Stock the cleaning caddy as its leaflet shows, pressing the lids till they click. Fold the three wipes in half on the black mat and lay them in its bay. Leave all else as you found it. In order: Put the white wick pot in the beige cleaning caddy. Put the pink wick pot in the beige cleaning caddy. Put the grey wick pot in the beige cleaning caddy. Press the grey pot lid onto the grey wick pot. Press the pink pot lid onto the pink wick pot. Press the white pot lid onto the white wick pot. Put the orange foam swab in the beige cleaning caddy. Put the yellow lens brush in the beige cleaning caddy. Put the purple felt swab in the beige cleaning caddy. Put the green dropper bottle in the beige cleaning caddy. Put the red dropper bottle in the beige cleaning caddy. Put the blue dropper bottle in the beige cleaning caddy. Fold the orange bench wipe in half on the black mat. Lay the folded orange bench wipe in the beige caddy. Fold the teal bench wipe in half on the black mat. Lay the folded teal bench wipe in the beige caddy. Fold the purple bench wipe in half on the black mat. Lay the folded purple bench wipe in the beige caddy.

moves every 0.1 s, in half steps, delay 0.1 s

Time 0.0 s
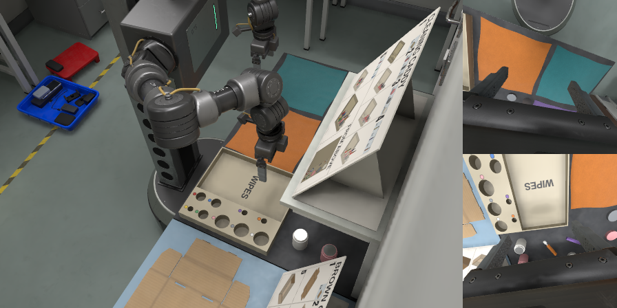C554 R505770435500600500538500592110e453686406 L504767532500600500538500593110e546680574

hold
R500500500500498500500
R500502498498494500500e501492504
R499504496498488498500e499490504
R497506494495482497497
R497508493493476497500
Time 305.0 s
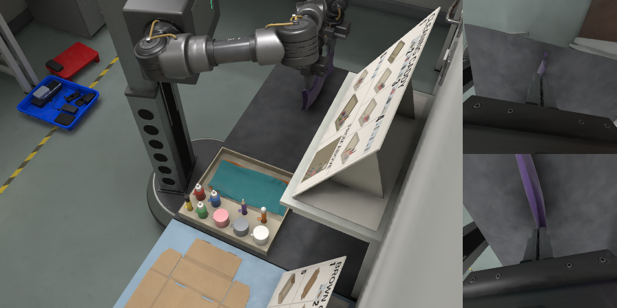C554 R541790528500600500588500453002e525697475 L564790573500600500588500453002e549696626

R474532513497500494500 L474532515497498494500
R472532514497500494500 L472532516497500494500
R472532514497500494500 L472532516497500494500
R472532514497500494500 L474532513497500494500
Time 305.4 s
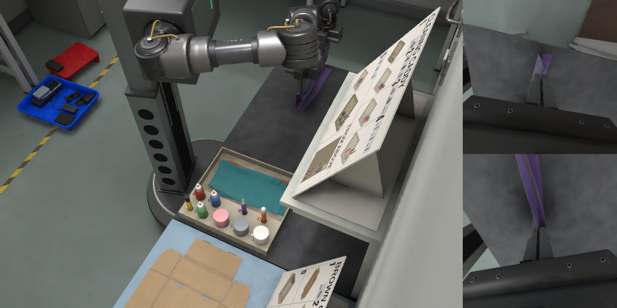C554 R536797531503600498588496453002e525702478 L560797575503600498588496453002e549701630

R472532514497500496500 L474532513497500494500
R472532514497500496500 L474530515499500494500
R474530513497500494500 L474530515499500494500
R474530513497500494500 L474530513497500494500
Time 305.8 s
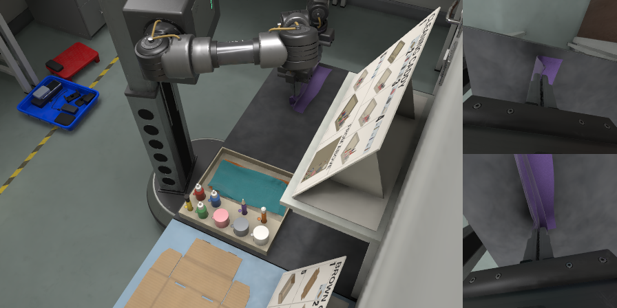C554 R531803534507600497588493453002e526707482 L554803578507600496588492454002e549706634

R474528513497500494500 L474528513497500494500e497520515
R474528513497500494500 L474528515497500494500e497520517
R474526513497500494500 L474526513497500494500e497520515
R474526513497500494500 L474528513497500494500
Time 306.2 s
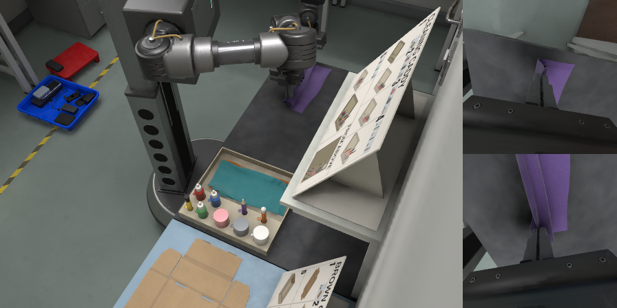C554 R525809537511599495588488454002e526712488 L549809581511599494588488454002e548710637

R476526513495500495500 L476526513497500494500
R480524510497500494500 L480524512
R485518507 L483516509499500496500
R491508504500500498500 L491508504
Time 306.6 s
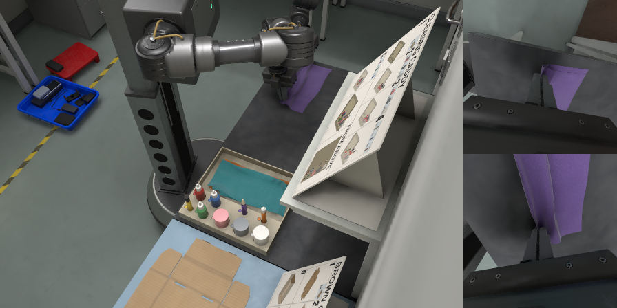C554 R521815539514599492587484454002e525716495 L544815584514599492587484454002e547715640

R496504499 L496504501
hold
hold
R500500500
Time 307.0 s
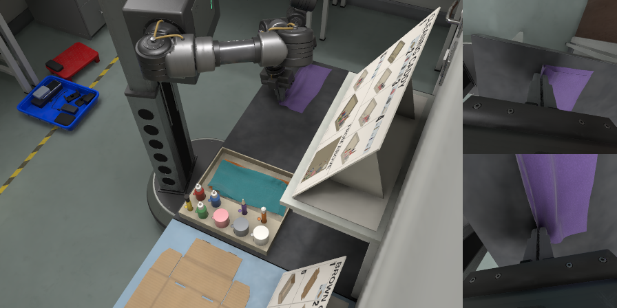C554 R519816540515599492587483454002e525717496 L543816584515599492587483454002e547717641

R498500500500500500510 L500500500500500500510
R496500501500500502507 L498500502500500502507
R494500503501500504512 L495500505501500504512
R491500504501500504500 L489500506503500504500
R485500509503500504512 L485500507503500504512
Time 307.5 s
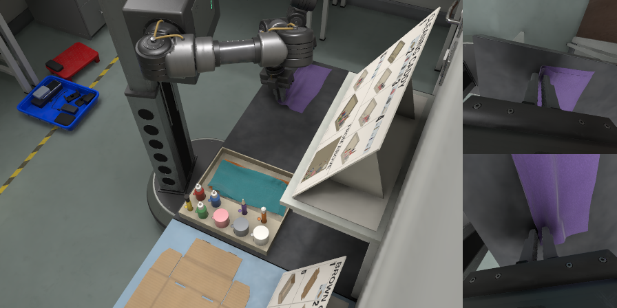C554 R519816540514599492587484454008e525717496 L542816585514599492587484454008e547717641

R482500510503500504500 L483500507503500504500
R482500510503500504506 L482498510501500506506
R483498509503500504500 L482498510
R485494509503500506504 L485496509503500504504
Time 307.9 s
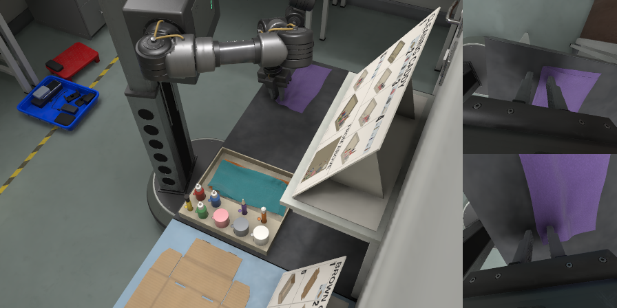C554 R515816542512599494588487454026e525718496 L539816586511599494588488454026e546716641

R489490506 L489492506503500504500
R494486501501500504504 L494484501503500504504
R502482498501500504500 L500482498503500506500
R509482494503500506500 L509482494
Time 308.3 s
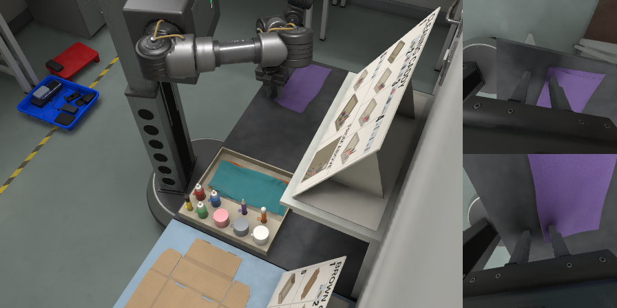C554 R513814543509600495588490454034e525717496 L537814588509600495588490454034e546715642

R515486491 L517486491503500504500
R515492491503500504500 L515490491503500504500
hold
hold
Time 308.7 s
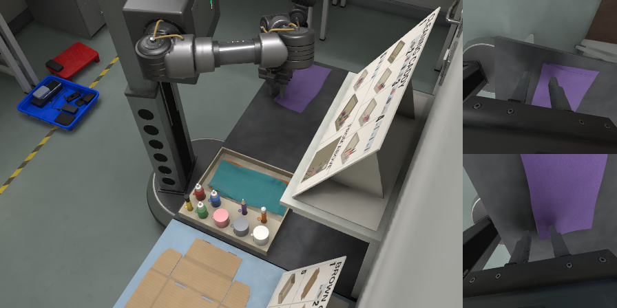C554 R515811542506600497588494454034e526715492 L539811586506600497588494453034e547712640

R500500502 L500500500
hold
L500502498
R498508498 L501508496
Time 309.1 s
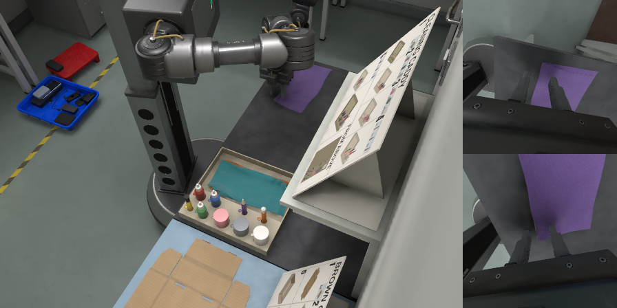C554 R516811542505600497588494454034e526715491 L539811586505600497588494453034e547712639

R496516499 L503516495
R494522499 L503522495e503512493
R496522499e500510508 L503522493e502510489
R498518500e499504506 L503516495
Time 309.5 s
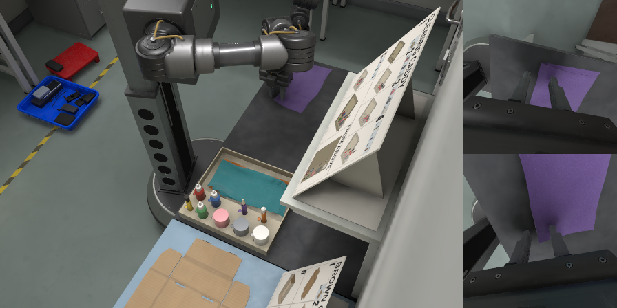C554 R515814541505600497588494454034e525717491 L540814585505600497588494453034e548714638

R498512500e499506504 L501512496
R498508500e499506504 L500510500
R500508500e500508498 L498508500
L500504500
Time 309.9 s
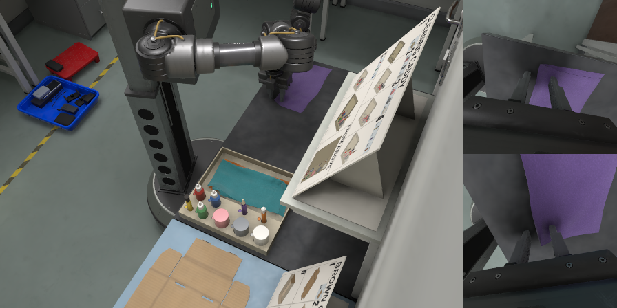C554 R515817541505600497588494454034e525719493 L540817584505600497588494453034e548716637

hold
hold
R502502498500500500496 L502502498500500500496
R504502497500500500492 L504502497500500500492
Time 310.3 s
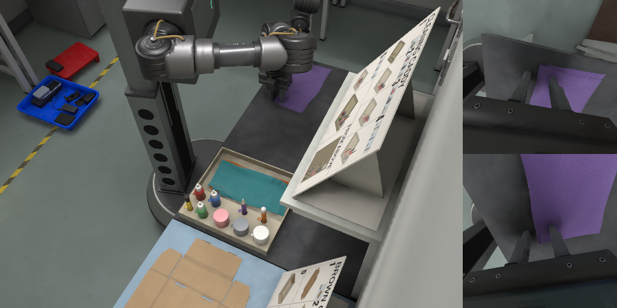C554 R515817541505600497588494454034e525719492 L540817585505600498588494453034e548716637

R506502497 L506502497
R504502497500500500496 L504502497500500500496
R506502497 L506502497
R506502497500500500495 L504502497500500500495
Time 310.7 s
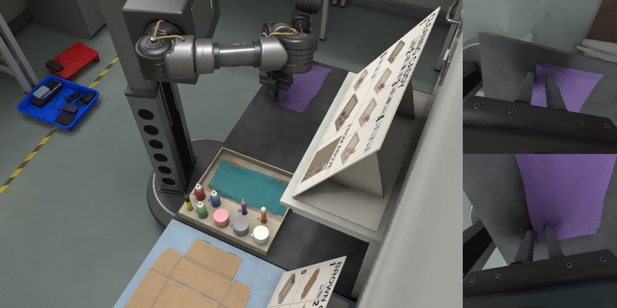C554 R516817541505600497588494454022e525719492 L541817584505600498588494453022e548716637

R506502497 L506502497
R506502497500500500496 L504502497500500500497
R506502497 L506502497
R506502497500500500497 L506502497498500500496
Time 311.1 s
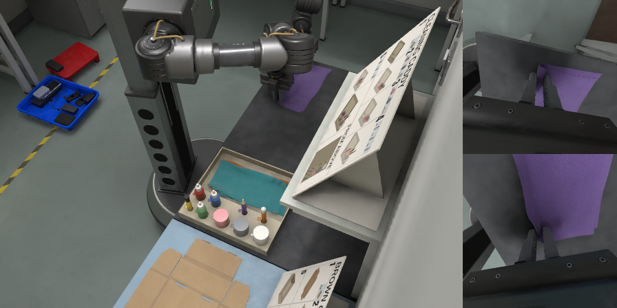C554 R516817541505600497588494454013e525719491 L542817584506600498588494453014e548716636

R506502497 L506502497
R506502497500500500497 L506502497500500500497
R506502497 L506502497
R506502497 L506502497
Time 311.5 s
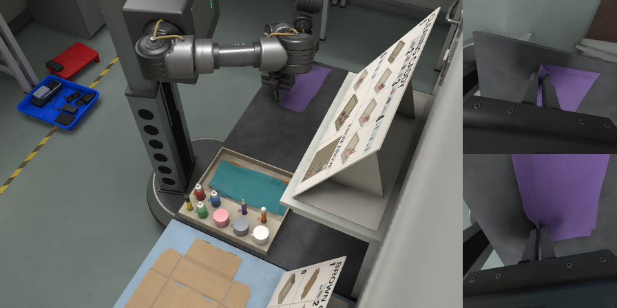C554 R517817540506600497588494454006e525719491 L543817583506600497588494453009e548716636

hold
hold
R502502498500502500495 L504502499500500500495
hold
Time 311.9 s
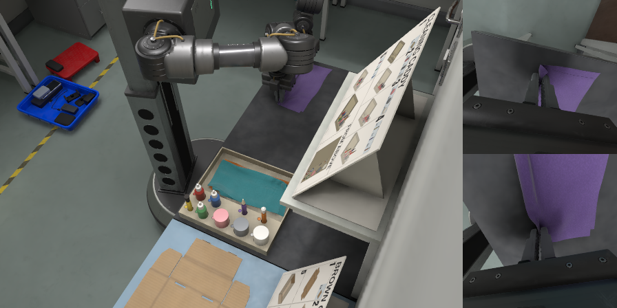C554 R518817540505600497588494454003e525719490 L543817583506600497588494453003e548716636

R502502498 L504502499
hold
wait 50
R504492497500500502500 L504490499500500502500
R503480495501502504500 L506478499501502504500
